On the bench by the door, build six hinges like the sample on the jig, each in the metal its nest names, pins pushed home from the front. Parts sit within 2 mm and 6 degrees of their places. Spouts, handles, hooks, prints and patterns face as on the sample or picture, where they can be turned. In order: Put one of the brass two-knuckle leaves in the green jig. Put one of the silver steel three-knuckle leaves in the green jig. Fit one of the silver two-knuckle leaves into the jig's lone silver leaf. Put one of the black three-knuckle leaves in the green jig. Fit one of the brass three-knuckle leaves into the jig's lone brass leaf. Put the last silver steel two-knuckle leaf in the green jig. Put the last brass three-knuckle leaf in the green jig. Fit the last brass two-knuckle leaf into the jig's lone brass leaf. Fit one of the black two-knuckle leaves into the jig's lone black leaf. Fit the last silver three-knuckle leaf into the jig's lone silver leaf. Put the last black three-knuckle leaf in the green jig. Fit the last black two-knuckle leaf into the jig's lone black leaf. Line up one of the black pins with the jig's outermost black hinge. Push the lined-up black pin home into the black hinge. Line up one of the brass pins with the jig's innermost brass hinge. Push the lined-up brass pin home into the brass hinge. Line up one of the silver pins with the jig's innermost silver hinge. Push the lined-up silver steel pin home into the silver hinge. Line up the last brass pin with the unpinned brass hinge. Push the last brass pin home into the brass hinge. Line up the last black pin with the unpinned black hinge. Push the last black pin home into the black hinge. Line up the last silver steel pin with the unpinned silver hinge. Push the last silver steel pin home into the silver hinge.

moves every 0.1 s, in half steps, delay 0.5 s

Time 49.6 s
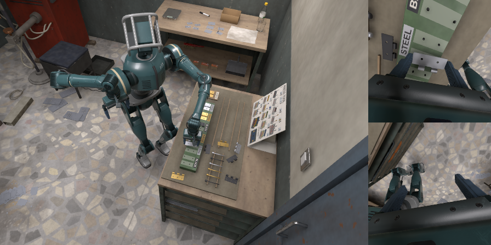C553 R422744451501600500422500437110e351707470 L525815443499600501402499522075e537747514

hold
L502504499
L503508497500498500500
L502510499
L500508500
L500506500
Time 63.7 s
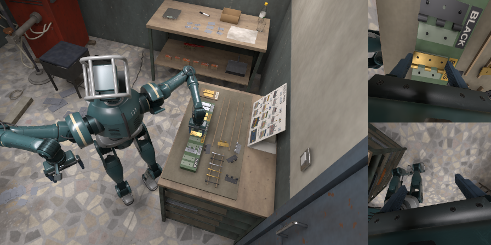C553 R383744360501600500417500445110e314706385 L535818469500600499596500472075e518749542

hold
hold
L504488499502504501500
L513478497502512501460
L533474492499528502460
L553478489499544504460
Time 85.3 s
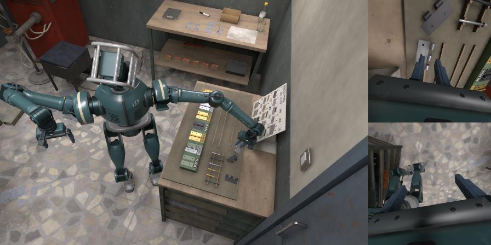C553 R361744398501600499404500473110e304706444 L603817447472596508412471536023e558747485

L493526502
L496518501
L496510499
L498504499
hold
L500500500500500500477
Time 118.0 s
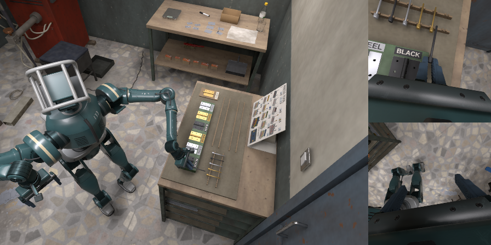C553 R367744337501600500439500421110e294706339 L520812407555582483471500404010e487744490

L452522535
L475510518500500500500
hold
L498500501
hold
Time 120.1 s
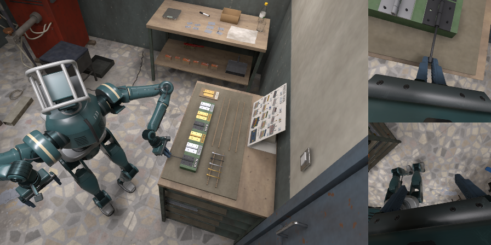C553 R367744337501600500439500421110e293706339 L492820427554583485473500404010e483748503

L506500500e502494494
L500500500500500500510
L500500500500500500508
hold
hold
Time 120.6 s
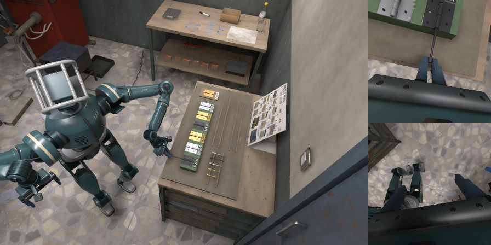C553 R367744337501600500439500421110e293706339 L493820427553583485473500404010e483748503

L498500499501500502500
L494502500503500511500
L491504502507502522500
L488504505509502529500
L486504505508502531500
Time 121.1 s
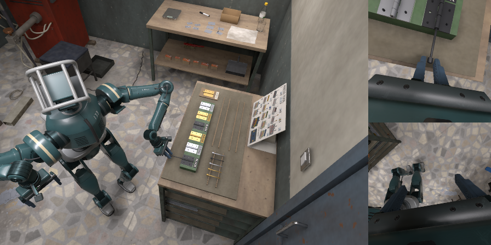C553 R367744337501600500439500421110e294706339 L493820427553583485473500404018e484747503

L487502503507502529500
L487502501506502524500
L492502500502500515500
hold
L501500502
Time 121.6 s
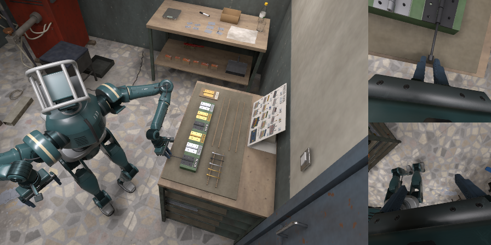C553 R367744337501600500439500421110e293706339 L491821428538592489472500404018e483745504

L501500502500500500482
L500500500
hold
hold
L502500501
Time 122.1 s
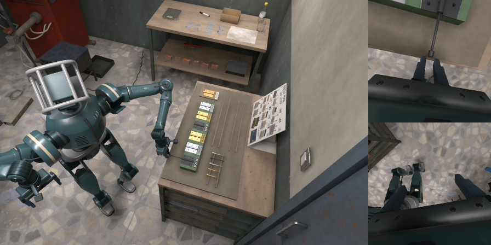C553 R367744337501600500439500421110e293706339 L489821428524597492472499404018e483745504

L506500500
L516500496
L525500492
L536498489501500498500
L547496487
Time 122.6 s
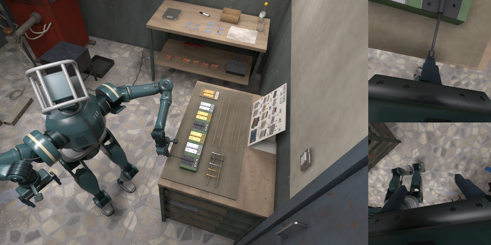C553 R367744337501600500439500421110e293706339 L489821428524597492472499404000e483745504

L549498486e505490487
L549498486
L551496487
L551498487
L549498486
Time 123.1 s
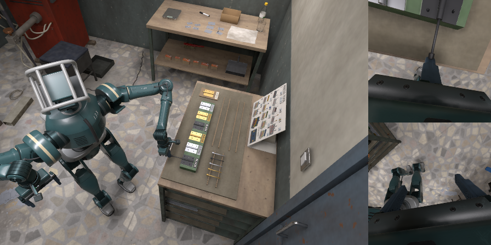C553 R367744337501600500439500421110e293706339 L493821427523597493471500404000e484745502

L540498488
L533496492
L522496493
hold
hold
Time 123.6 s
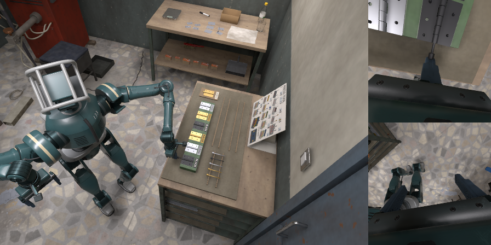C553 R367744337501600500439500421110e293706339 L503821424523597493472500404000e485744499

hold
L507496498
L498494501
L491490504
L487484503
L497470497499500498500
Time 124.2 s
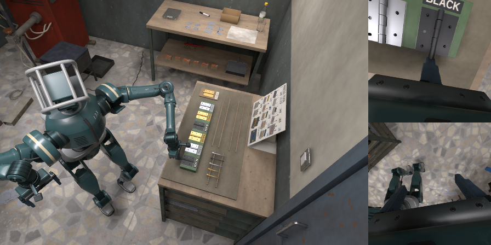C553 R367744337501600500439500421110e293706339 L507821423522597493472500404000e485744498

L515458490499500496526
L542466474499500489500
L566480460496500484500
L588492449495500480500e510500453
L598498443493500478500e509498440
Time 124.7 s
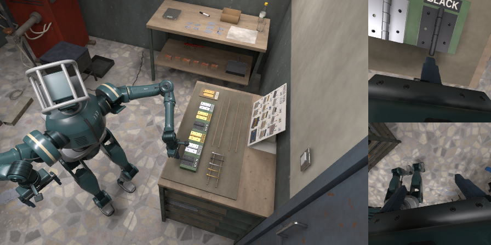C553 R367744337501600500439500421110e294706339 L505817423525597492472499404000e485743500

L601502440492502475500
L600506441492502475500
L588524447493500480500
L571540457494500482500
L546536473497500487500
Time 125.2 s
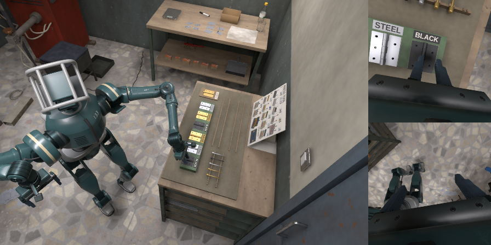C553 R367744337501600500439500421110e293706339 L524812412539591488472500404026e487742489

L524520488498500493500
L507508496
hold
L500502500
hold
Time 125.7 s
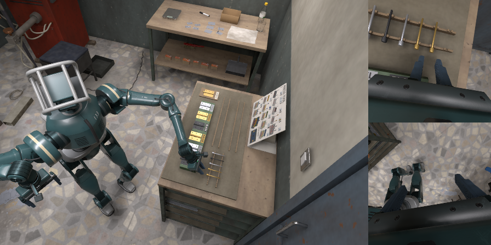C553 R367744336501600500439500421110e294707339 L545819399554583484471500404026e487748474

hold
L502504501
L507510498
L514520495
L518524494
L513520497
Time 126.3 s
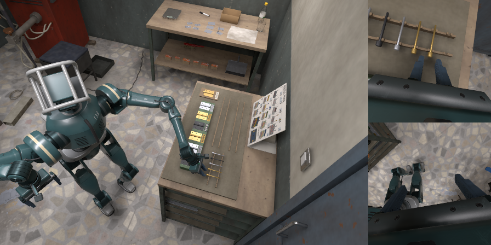C553 R367744337501600500439500421110e294707339 L546820399554582483471499404026e487749473

L507514498
L504506499
hold
hold
L500500500500500500474
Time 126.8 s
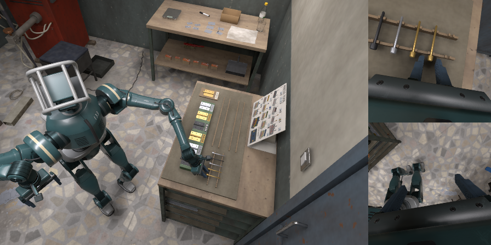C553 R367744337501600500439500421110e294707339 L549824398554582483471499404026e486752470

hold
hold
hold
hold
hold
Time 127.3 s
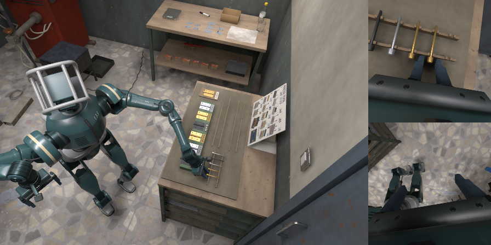C553 R367744337501600500439500421110e294707339 L550825398554582483471499404021e486753469

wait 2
L499492502
L497480505
L489458518
L479444534e507460552
L466448559e504456578
L452464580
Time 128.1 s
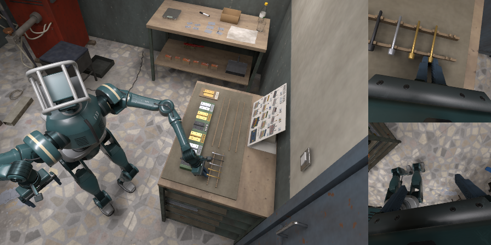C553 R367744337501600500439500421110e294707339 L549825398554582483471499404010e486753469

L445484593
L442496596
L441500598
L441502598
L441502598e455498600
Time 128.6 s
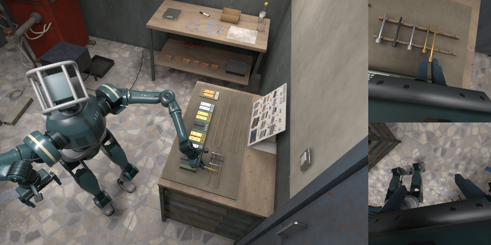C553 R367744336501600500439500421110e294707339 L542813410555582483471499404010e487744487

L441502598e447498598
L439502600
L439504600
L441506598
L444510595
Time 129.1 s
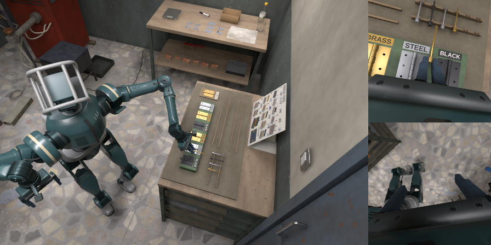C553 R367744337501600500439500421110e294706339 L526812437555582483471499404010e478744516

L449520584
L458526565
L474518543e449508528
L488506522e471508517
L496500507e490500506
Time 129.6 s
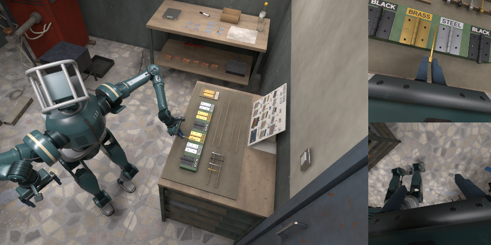C553 R367744337501600500439500421110e293706339 L510813463555582483471499404010e457745541

hold
hold
hold
L500506500500498500500
L501512498500496500500
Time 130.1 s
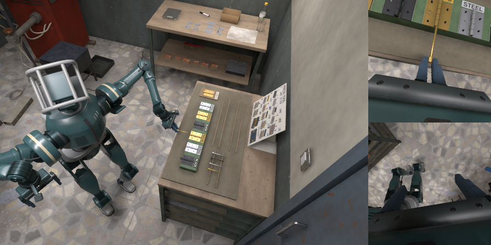C553 R367744337501600500439500421110e293706339 L503816474554582483471499404010e445746548

L501514498
L502512499502498501500
L504508499
L507504498
L509502496
L511500497
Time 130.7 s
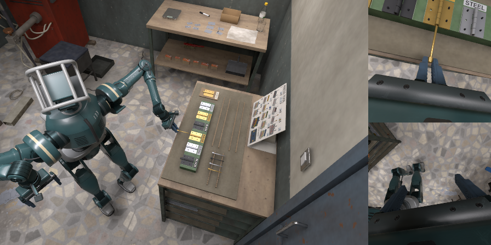C553 R367744337501600500439500421110e293706339 L503818474555582484473499404010e447746547

L511498497
L512498495
L516498496
L518498496
hold
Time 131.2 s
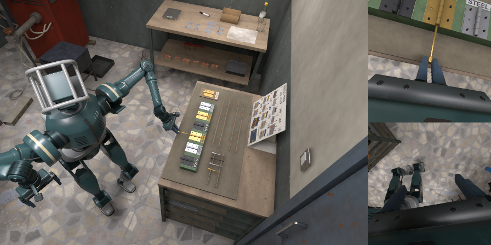C553 R367744337501600500439500421110e293706339 L505820473555583485473500404010e450746546

L513498497499500498500
hold
hold
L506500500501500498500
L502500501500500500510
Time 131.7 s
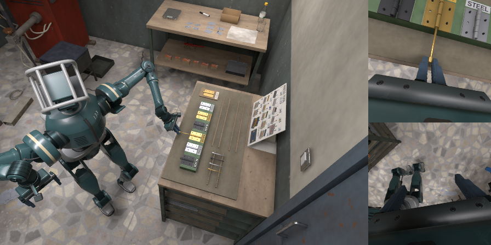C553 R367744337501600500439500421110e293706339 L507820472554583485473500404010e451746545

L500500500500500500508
hold
hold
L498500501501500502500
L495502503503500511500
L491504504507502522500
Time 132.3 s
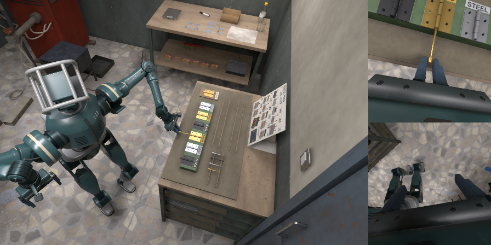C553 R367744336501600500439500421110e293706339 L507820472553583485473500404018e451746545

L487504503509502529500
L485502502508502531500
L487502503507502529500
L489502503506502524500
L494500500502502515500
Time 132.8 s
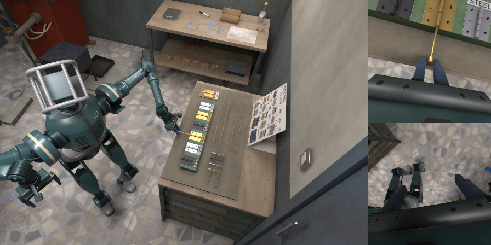C553 R367744337501600500439500421110e293706339 L506820473546588487473500404018e452746544

hold
hold
L500500500500500500482
hold
hold
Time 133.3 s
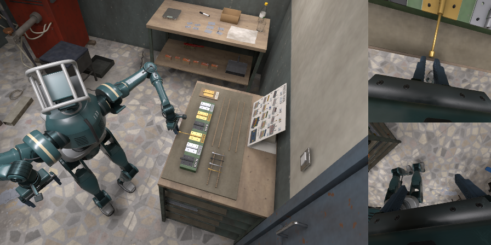C553 R367744337501600500439500421110e293706339 L503821473525597492471499404018e456745542

hold
L502500501
L507500498
L514500493
L525498490
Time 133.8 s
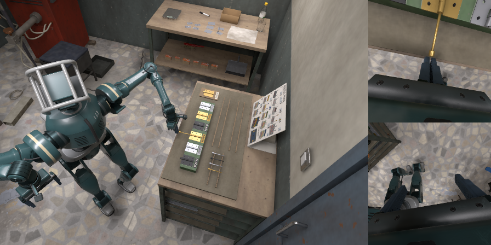C553 R367744337501600500439500421110e293706339 L503820473524597492471499404000e456745542

L536496489501500498500
L547496486
L551498487
L551496487
L554494485
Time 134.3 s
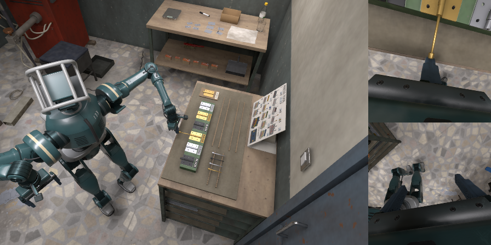C553 R367744337501600500439500421110e293706339 L504821473523597492471499404000e458745540

L560496483
L554498485
L543496486
L534496488
L525496492
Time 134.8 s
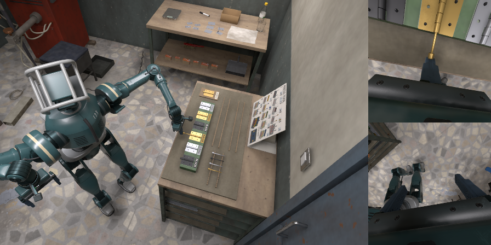C553 R367744337501600500439500421110e293706339 L514821470522597493471499404000e464745535

hold
hold
L507494498
L498494499
L489490501
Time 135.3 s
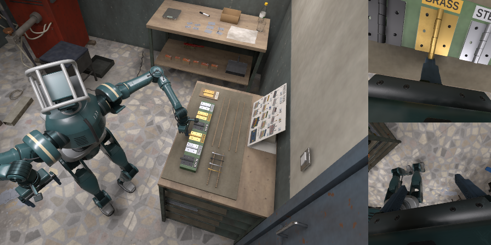C553 R367744337501600500439500421110e293706339 L520821468522597493471500404000e467745531

L485484502
L493470496499500498500
L508458484499500496526
L529466460498498491500
Re502500501 L544482435497500489500e541490453
L557492416496500484500e553486433
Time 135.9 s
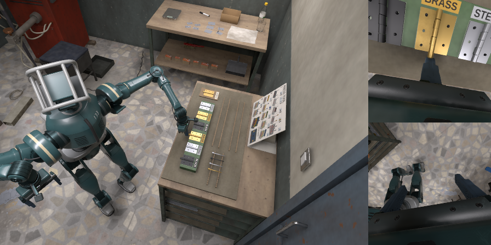C553 R367744336501600500439500421110e294706339 L519819468524597492471499404000e465745533

L564496405494500482500
L565498401494500482500
L565498401495500480500
L565502401495500480500
L562510405495500480500
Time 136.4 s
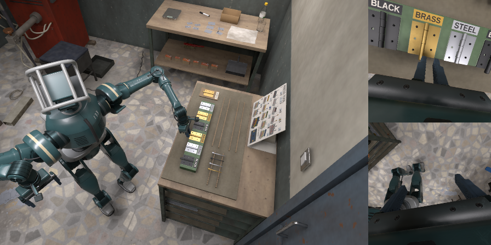C553 R367744337501600500439500421110e293706339 L525812458531594490471499404026e473742525

L555526415494500482500
L545542431495500486500
L530536456496500491500e510520445
L516522479e503506474
L505508495
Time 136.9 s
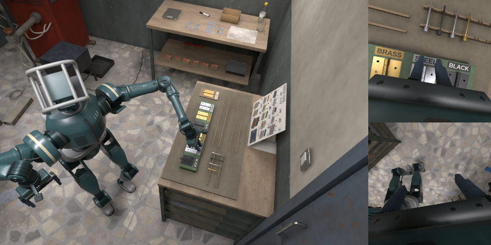C553 R367744337501600500439500421110e293706339 L543812431547587486471500404026e484744501

L500504500
hold
L500502500
hold
hold
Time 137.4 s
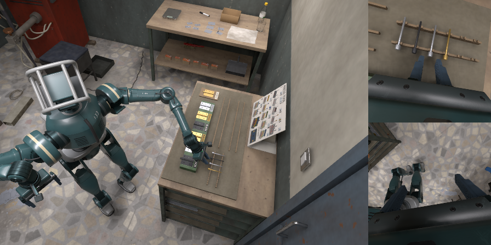C553 R367744336501600500439500421110e293706339 L552819418554582483471500404026e487747489

hold
hold
L499500502
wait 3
L504504499
L509510496
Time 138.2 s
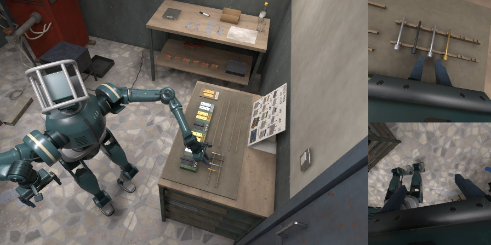C553 R367744337501600500439500421110e293706339 L552820418554582483471500404026e487748489

L514518495
L516524494
L514520495
L507512496
L502506499
L502502501
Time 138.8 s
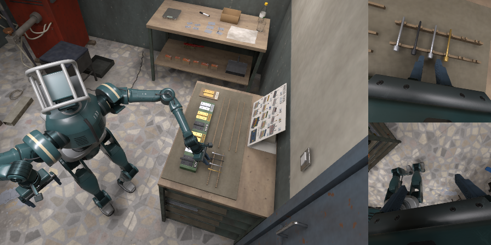C553 R367744337501600500439500421110e293706339 L553822418554582483471500404026e487749487

hold
L500500500500500500474
hold
hold
hold
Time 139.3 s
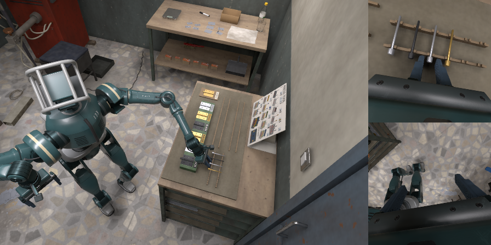C553 R367744337501600500439500421110e293706339 L555825417554582483471500404026e487751484

hold
hold
hold
hold
L499490502
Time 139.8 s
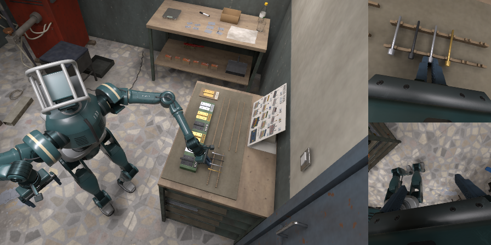C553 R367744337501600500439500421110e293706339 L555825417554582483471500404010e487751484

L495478503
L480456511
L459442522
L434448539
L412468551500500500500
L402486557e475488588
L398496558500500500500e472492584
L397502560e468498576
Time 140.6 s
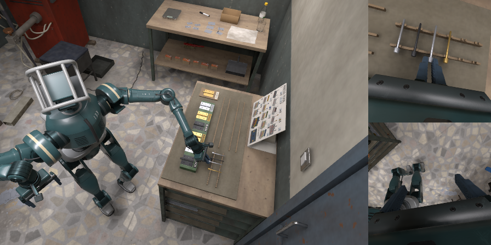C553 R367744336501600500439500421110e293706338 L551816420555582483471500404010e486747491

L395504561
L396506559
L398512558
L408522552
L424528544
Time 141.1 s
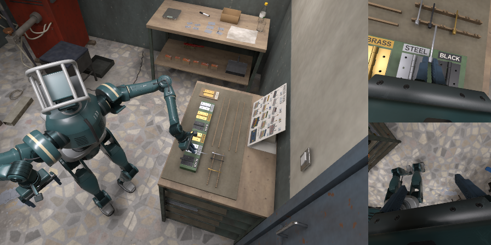C553 R367744337501600500439500421110e294706339 L525812435555582483471499404010e479744514

L451520529
L476508514
L490502506
hold
hold
